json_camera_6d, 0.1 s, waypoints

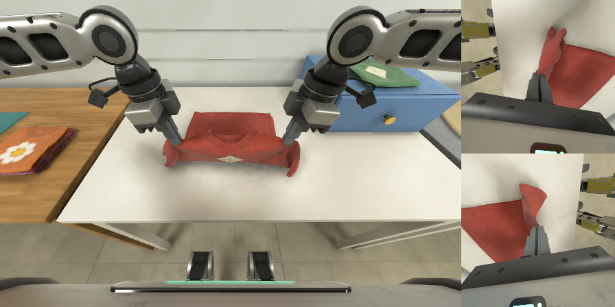R 142 -36 379, -15 62 77, 4 78 -62, 2. L -136 -37 378, 15 62 77, 4 -78 62, 2. Base. Head 0 52. Camera 1215, 0 -62 -78
{"right": {"position": [0.142, -0.036, 0.379], "rotation": [0.989, 0.060, 0.138, 0.039, 0.783, -0.621], "gripper": 0.002}, "left": {"position": [-0.136, -0.037, 0.378], "rotation": [-0.988, 0.064, 0.140, 0.038, -0.782, 0.622], "gripper": 0.002}, "base": [0.000, 0.000, 0.000], "head": [0.001, 0.900]}

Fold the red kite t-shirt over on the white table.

{"right": {"position": [0.142, -0.016, 0.382], "rotation": [0.988, 0.055, 0.144, 0.047, 0.781, -0.622], "gripper": 0.000}, "left": {"position": [-0.135, -0.017, 0.381], "rotation": [-0.987, 0.058, 0.147, 0.047, -0.781, 0.622], "gripper": 0.000}, "base": [0.000, 0.000, 0.000], "head": [-0.002, 0.897]}
